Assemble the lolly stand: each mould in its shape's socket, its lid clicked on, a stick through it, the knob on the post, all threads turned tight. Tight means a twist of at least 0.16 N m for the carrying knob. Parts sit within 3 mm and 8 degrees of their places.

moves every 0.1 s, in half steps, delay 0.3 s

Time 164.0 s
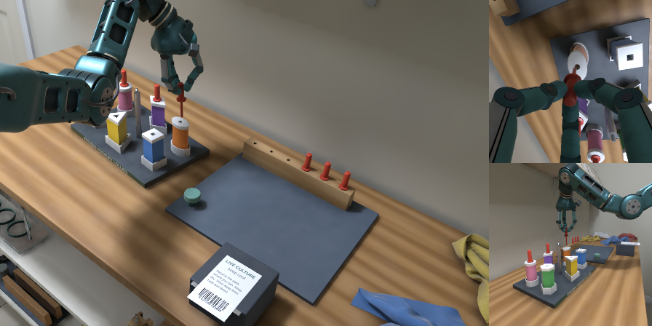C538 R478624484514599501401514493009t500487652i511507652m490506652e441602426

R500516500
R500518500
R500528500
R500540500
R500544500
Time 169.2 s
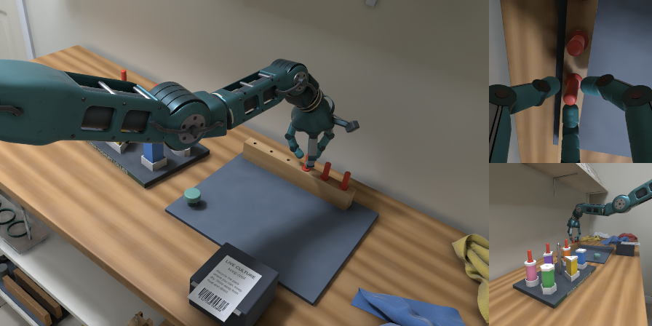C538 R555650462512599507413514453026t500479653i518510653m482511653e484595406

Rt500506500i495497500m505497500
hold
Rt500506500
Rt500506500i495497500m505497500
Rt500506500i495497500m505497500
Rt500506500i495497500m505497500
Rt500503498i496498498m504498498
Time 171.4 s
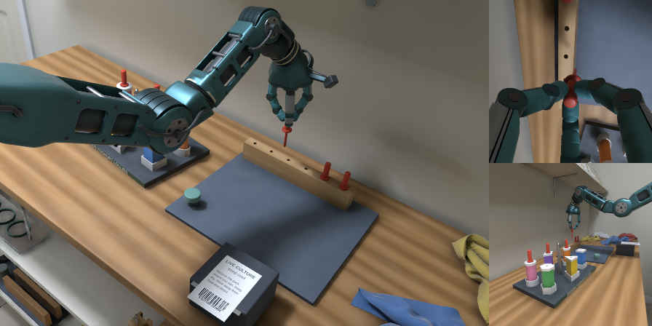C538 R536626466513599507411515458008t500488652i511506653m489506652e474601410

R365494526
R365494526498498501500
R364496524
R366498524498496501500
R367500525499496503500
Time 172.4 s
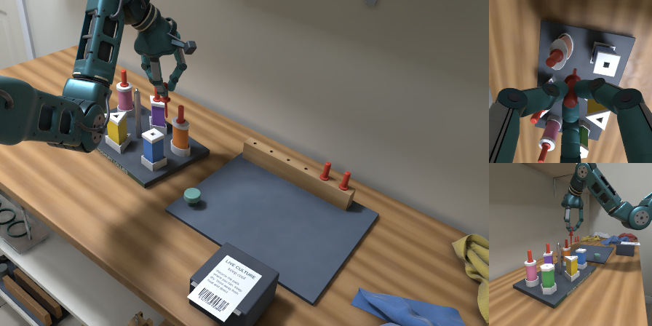C538 R466622480513599507411515456008t500488652i511506653m489506652e436612420

R441512510
R474506505
hold
hold
hold
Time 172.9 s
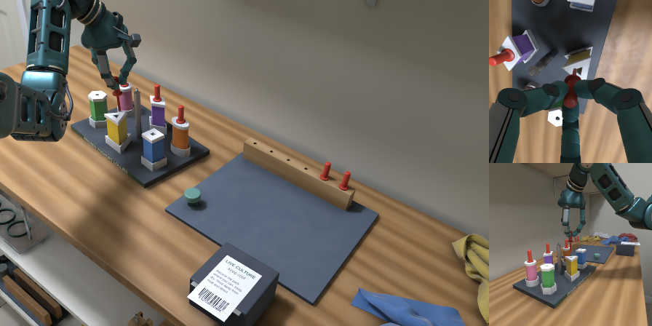C538 R440624485513599506412514455008t500488652i511506653m489506652e421610422

hold
R500504500499498503500
R502508499496498506500
R502512499
R502514499
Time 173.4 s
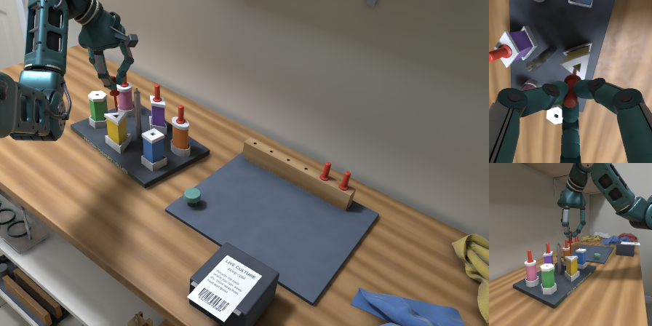C538 R439624485512599506412514455008t500488652i511506653m489506652e420610422

R500516500
R500518500
R500528500
R502540499
R502542499
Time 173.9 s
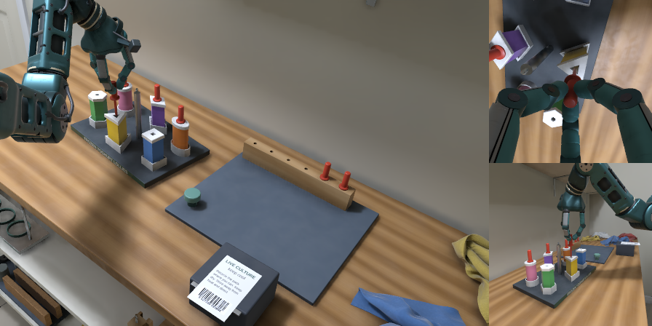C538 R439627485510599505412511454008t500488652i511506653m489506652e421611421

R502538499
R500528500
R500520500
hold
hold
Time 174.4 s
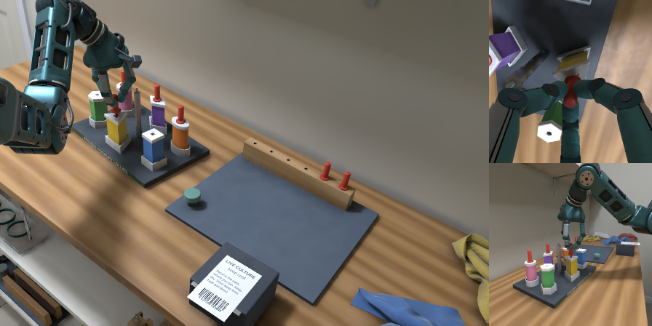C538 R439636485510599505412511454008t500488652i511506653m489506652e422615418

hold
Rt500508496i489494493m511494494
Rt500503499i496498498m504498498
Rt500499500i501500500m499500500
Rt500499500i501501500m499501500
Rt500498500i502501500m499501500
Rt500498500i502501500m498501500
Rt500494500i505503500m495503500
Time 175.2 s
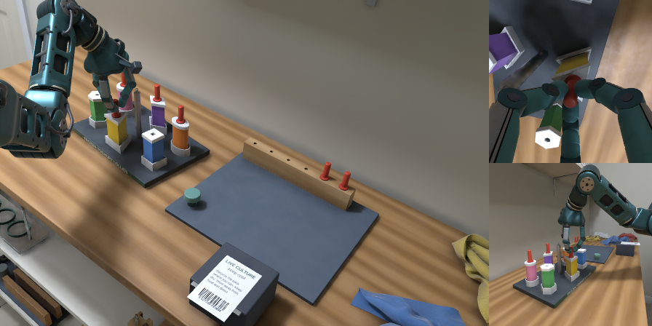C538 R439639485510599505412511454011t500487653i512507653m488507653e422616417

Rt500493500m494503500
Rm496502500
hold
R500496500
R500474500
R504452498
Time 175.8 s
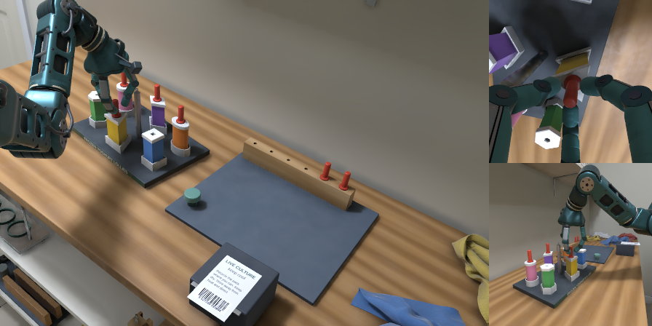C538 R439639485510599505412511454025t500479653i518510653m482510653e422616417

R525450493500502500500
R555462485499506498500
R591480478501508497500
R618494470503510497500
R632504467502510495500
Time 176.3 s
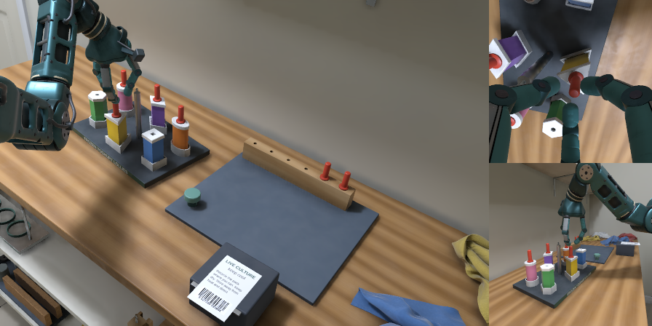C538 R443630484510599505412511455025t500479653i518510653m482510653e423613419

R632508467502510495500
R632512467502508495500
R632512467502508495500
R631512469501506493500
R631516471501504493500
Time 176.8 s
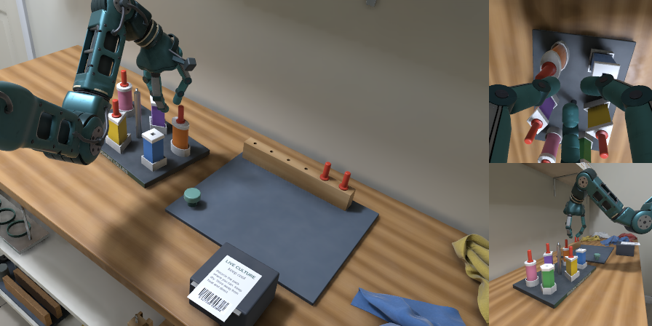C538 R474630476514599505408515463025t500479653i518510653m482510653e437616416

R631516471504502494500
R633516470504502494500
R631514471503502492500
R630514474503502492500
R632514473504502494500
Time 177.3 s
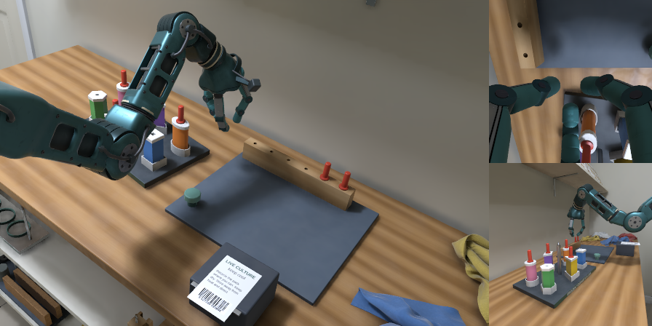C538 R509634467519598506408520467025t500479653i518510653m482510653e454617410

R632516473504502494500
R628514473
R620514474502502495500
R602510479502502495500
R579508485502502495500
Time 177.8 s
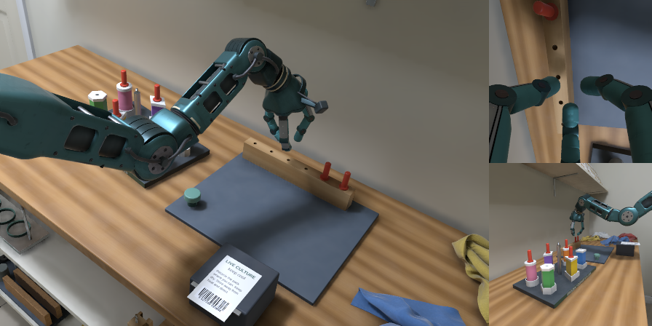C538 R544638459523597507408525469025t500479653i518510653m482510653e471611404

R545502493
R514500498
hold
hold
hold
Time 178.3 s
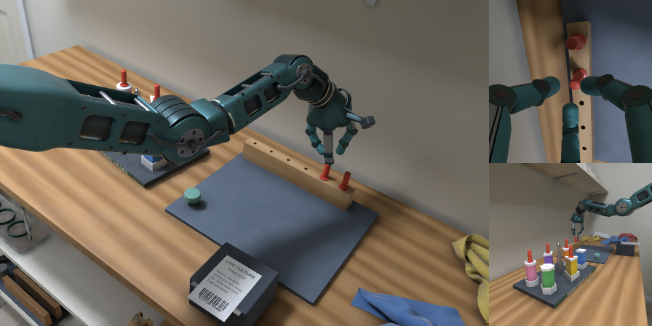C538 R565641454526596508408527471025t500479653i518510653m482510653e483599403

hold
R499500503
R500500504
hold
hold
hold
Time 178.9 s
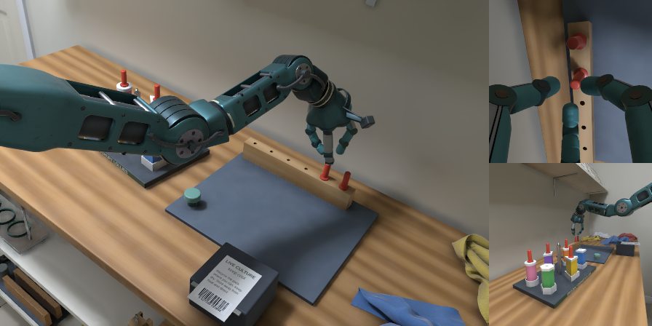C538 R565640454526596508408528471025t500479653i518510653m482510653e483599403

R501516497
R501530497
R501540497501500502500
R500538500
R500532500
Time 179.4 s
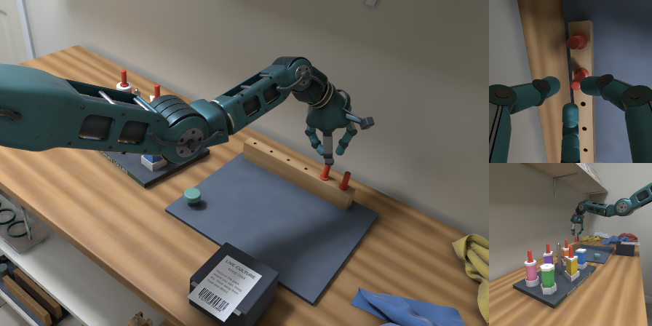C538 R565643454526596508408528471025t500479653i518510653m482510653e483599403

R498524501
hold
R500504500
hold
hold
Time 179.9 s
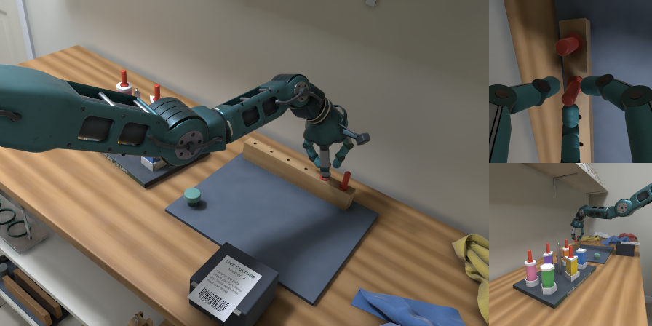C538 R565651454526596508408527471025t500479653i518510653m482510653e483600402

hold
hold
hold
R499498498
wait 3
Rt500506500i495497500m505497500
hold
Rt500506500i495497500m505497500
Rt500506499i495497499m505497499
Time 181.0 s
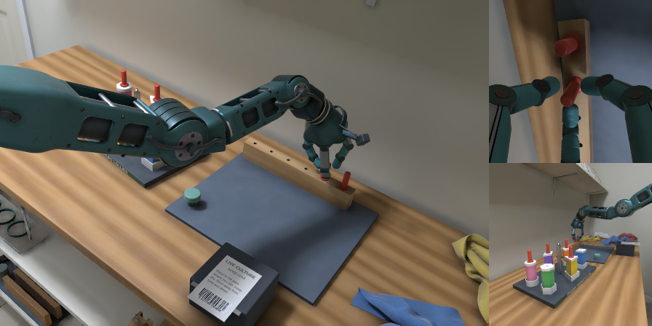C538 R565651454526596509408527471025t500479653i518510653m482510653e483600402

Rt500506500i495497500m505497500
Rt500501500i495497500m501499500
Rt500503498i496498498m504498498
Rt500507495i491495494m510494494
Rt500511494i489493492m513492492
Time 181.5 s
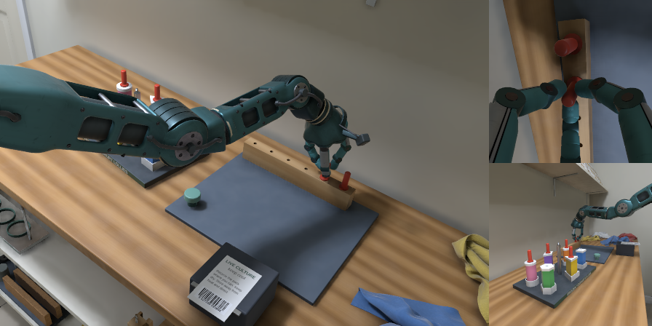C538 R565651454526596509408527471011t500486653i512507653m487507653e483600402

Rt500508496i491495494m510494494
R500484500
R500456500
R498432501
R494424501
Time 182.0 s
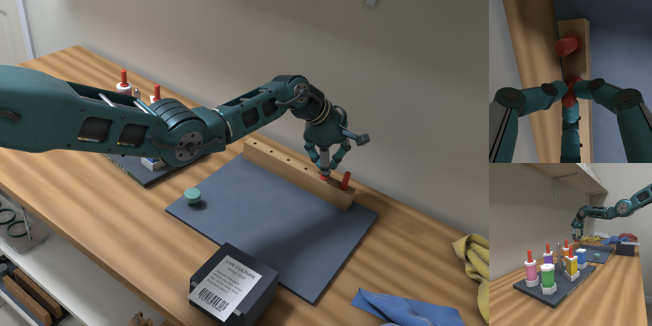C538 R565651454526596508408527471009t500487652i511506652m488507652e483600402

R469432505500502500500
R432446510500504500500t500508496i489494494m511493493
R398464512498504501500t500509496m512493493
R377476514498504501500t500510495i487493493m513492492
R367484516498504501500i487493492m514492492
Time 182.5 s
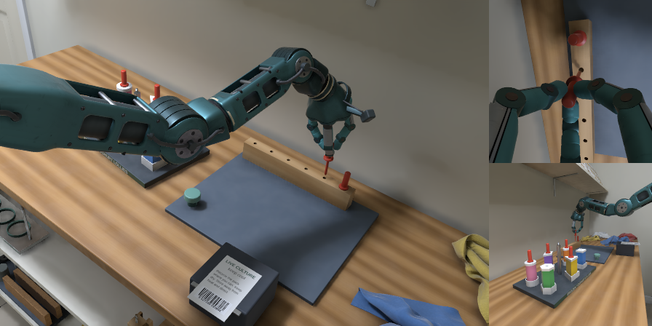C538 R563635455526596509408528471009t500487652i511506652m488507652e482600403

R367488516498504501500
R368488518498504501500
R368490518499506503500
R366490517
R366488517
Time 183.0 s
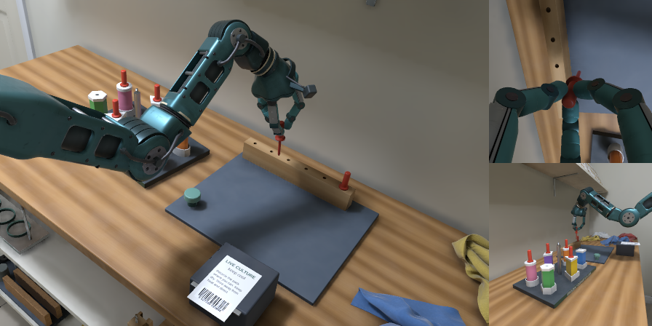C538 R532628459527596508408528474009t500488652i511506652m488507652e466613406

R367488516498500501500
R367488516
R370490517498496501500
R374492516498494501500
R388496514498494501500
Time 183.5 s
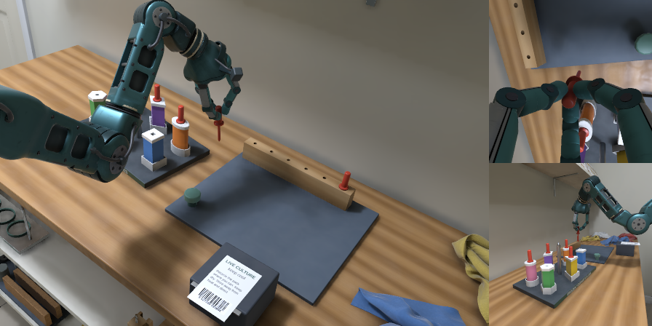C538 R497625464527596508407528477009t500488652i511506652m488507652e448619410

R409504511498494501500
R440508509t500508496i489494494m512493493
R474506505t500506497i491495495m510494494
hold
Ri491495495
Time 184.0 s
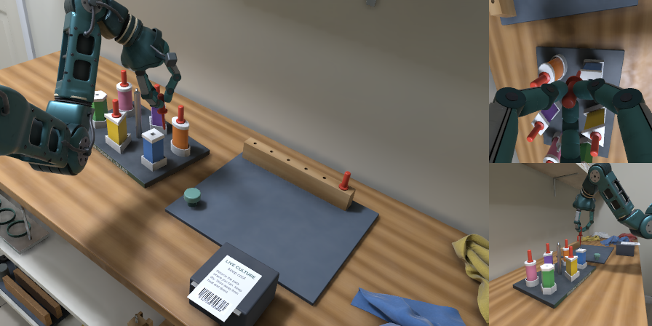C538 R467623468527596508408528472009t500488652i511506652m488507652e431620413

R502500499t500507497
R502502499501500506500
R502502499499500513500
R504504500499500513500
R503506501
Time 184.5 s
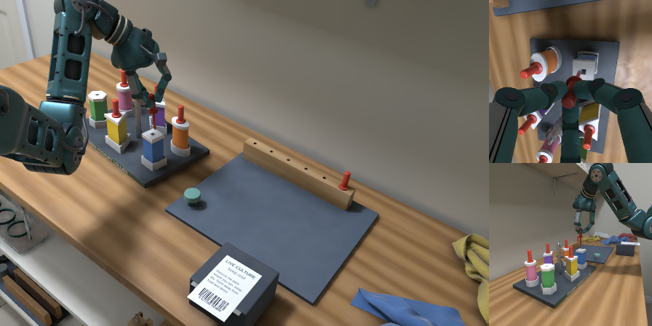C538 R463624469526596508408528472009t500487652i511506652m488507652e429620413

R502510499499500503500
R499512498
R500514500
R498514501
R500522500
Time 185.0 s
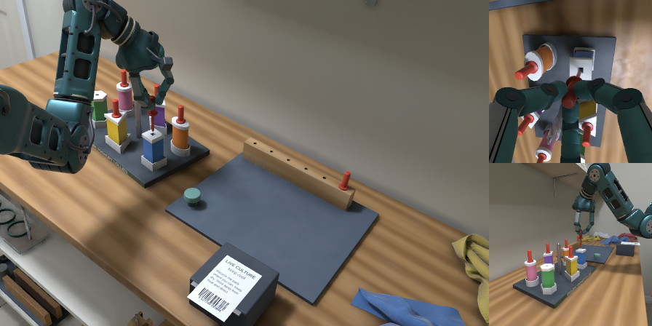C538 R464626469519598507406520472009t500487652i511506652m488507652e432620413

R500536500
R500544500
R500540500
R500532500
R500524500
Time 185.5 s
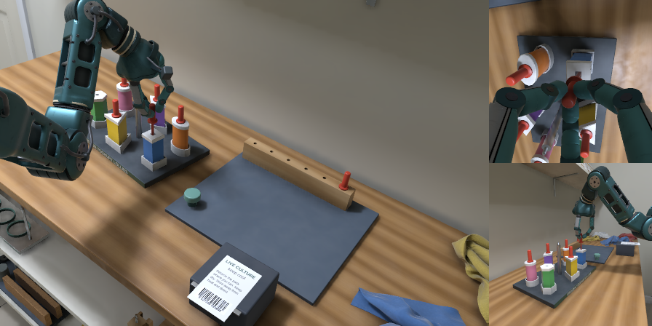C538 R464631469519598507406520472009t500487652i511506652m488507652e431622410

R500514500
R500506500
hold
hold
Rt500503499i495498498m505496498
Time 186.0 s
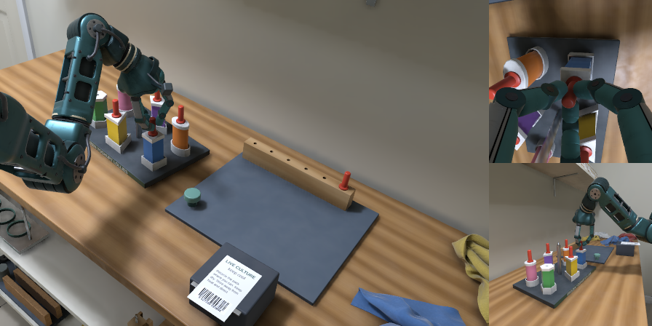C538 R464639469519598507406520472009t500487652i511506652m488507652e431625406

Rt500501500i499500500m501500500
Rt500499500i501500500m499500500
Rt500498500i501501500m499501500
Rt500498499i502501499m498501499
Rt500497500i503501500m498501500
Rt500494500i506503500m495503500
hold
Rm497502500
hold
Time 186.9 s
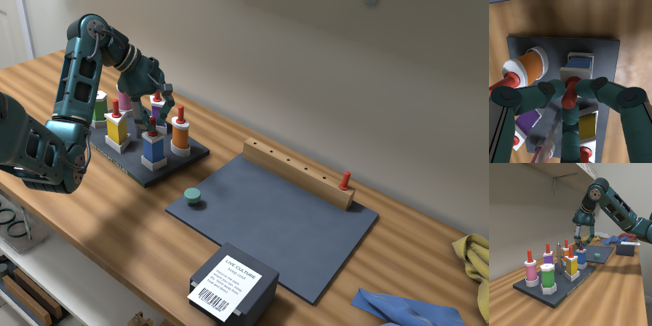C538 R464640469519598507406520472016t500484652i514508652m486508652e431625406

R500484500
R500460500
R513448499
R534456494
R567474488499502498500
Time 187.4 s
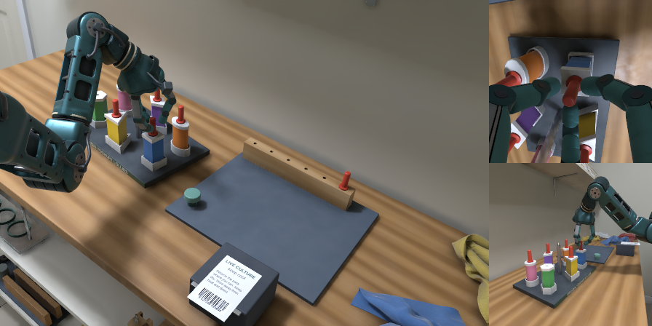C538 R464637469519598507406520472025t500479652i518510652m482510652e431625407

R603490481501506497500
R626504478501506497500
R636512476
R634514476500500496500
R634514476500496496500
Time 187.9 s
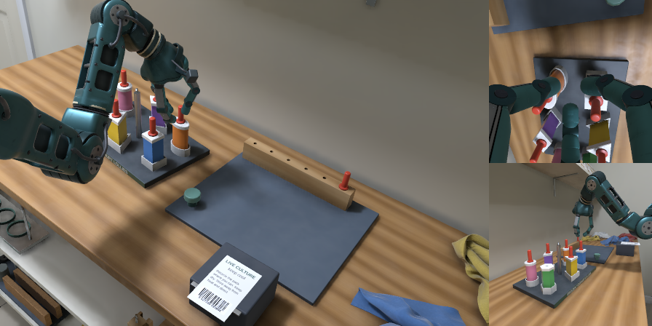C538 R480630466520598507406521474025t500479652i518510652m482510652e438621410

R633516475500494496500
R633516475502494495500
R634516476502492495500
R634516476503490497500
R632516477503490497500
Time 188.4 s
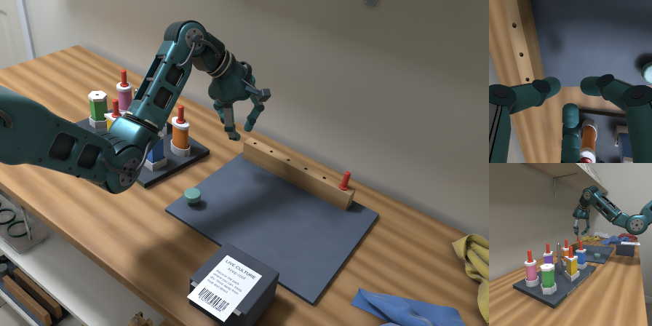C538 R516634459522597507407523472025t500479652i518510652m482510652e456620405

R632516477502492495500
R630514478502492495500
R626514478
R613512479501496497500
R596510484
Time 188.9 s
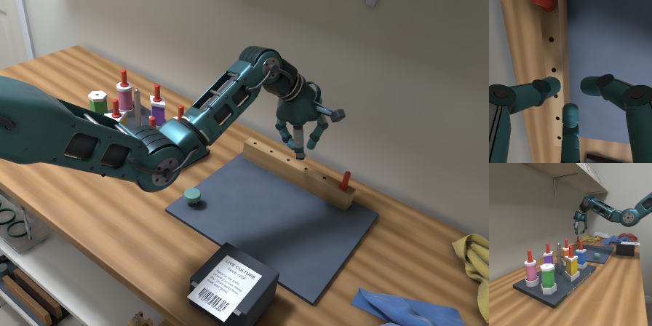C538 R551638452524597509410526465025t500479652i518510652m482510652e474612400

R562508492
R527504497
R503500503501498497500
R497498503
hold
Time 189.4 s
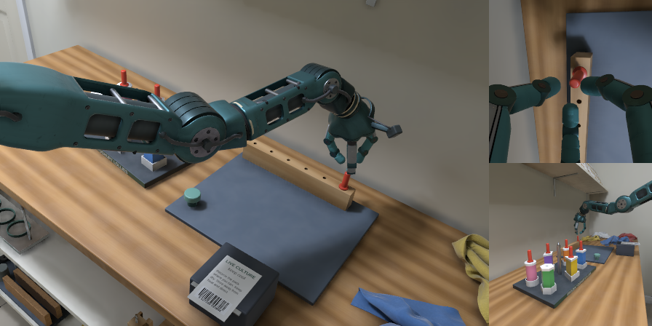C538 R575641447524597510411526463025t500479652i518510652m482510652e490594398

hold
hold
R501516502
R501530502501502497500
R500538500
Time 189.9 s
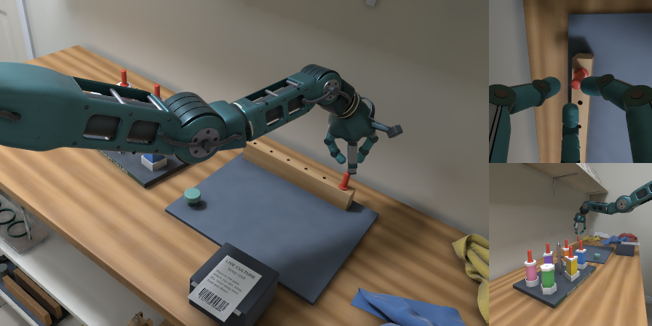C538 R575640447525596511411527462025t500479652i518510652m482510652e490594398

R500540500500500500500
R500534500
R500522500
R500510500
R500502500
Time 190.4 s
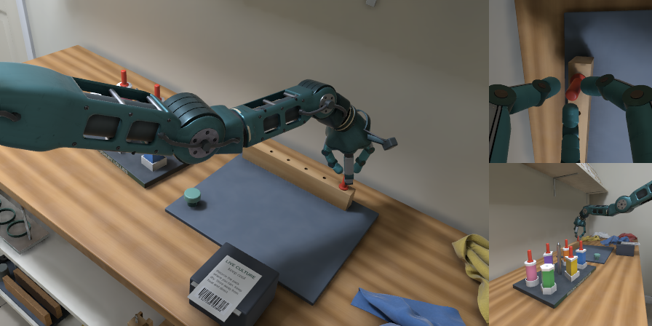C538 R575649447526596510411528463025t500479652i518510652m482510652e490595398

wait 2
Rt500502500i498499500m502499500
Rt500505500i496498500m504498500
hold
Rt500505500i496498500m504498500
Rt500505500i496498500m504498500
